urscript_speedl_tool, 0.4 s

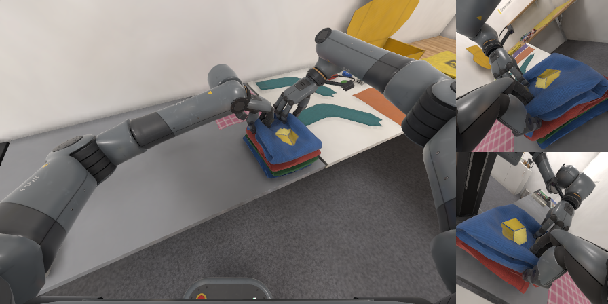R 216 423 515, -9 100 0, -92 -9 -37, 24, tips 17 26 124, 25 67 124, 6 66 124, -14 66 121. L 107 424 466, 8 100 5, -91 9 -41, 23, tips 17 -26 124, 25 -66 124, 6 -65 125, -14 -66 121. Base. Head 0 50. Camera 1292, 0 77 64, 100 0 0

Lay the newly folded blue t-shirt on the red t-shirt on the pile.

speedl(in_tool([-0.002, -0.017, -0.001, 0.07, -0.01, 0.06]), a=5) # right
rq_move(166) # right
set_thumb([0.001, -0.010, -0.001]) # right
set_index([0.002, 0.011, 0.000]) # right
set_middle([0.000, 0.013, 0.000]) # right
set_ring([-0.001, 0.016, 0.000]) # right
speedl(in_tool([0.001, 0.020, -0.003, -0.06, 0.01, 0.00]), a=5) # left
rq_move(169) # left
set_thumb([0.000, 0.007, 0.001]) # left
set_index([0.001, -0.016, 0.002]) # left
set_middle([0.000, -0.013, 0.002]) # left
set_ring([-0.001, -0.015, 0.000]) # left
set_base([0.000, 0.000, 0.000])
set_head([0.00, 0.00])
